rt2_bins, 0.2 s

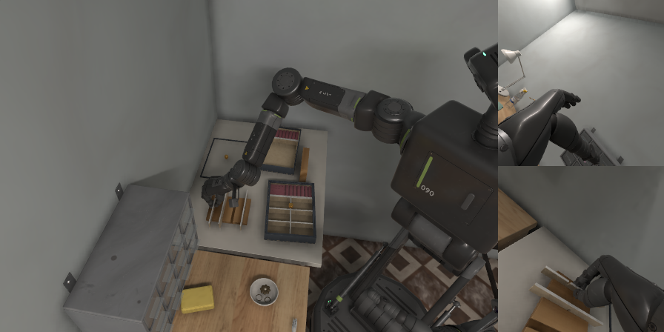R 402 -564 32, -2 -13 -99, 67 -73 8, 0, tips 15 38 125, 24 51 126, 6 53 125, -10 41 63, -21 39 58. L 512 95 479, 37 -92 15, -84 -40 -36, 96, tips 15 12 123, 21 -106 124, 4 -106 125, -13 -107 122, -28 -104 102. Camera 807 170 1075, -42 -55 -72, -79 61 0

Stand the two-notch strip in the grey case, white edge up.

0 124 127 147 128 127 128 255 128 128 128 128 128 128 128 128 128 128 128 126 128 128 127 128 128 128 128 128 128 0 128 128 128 128 128 128 128 128 128 128 128 128 128 128 128
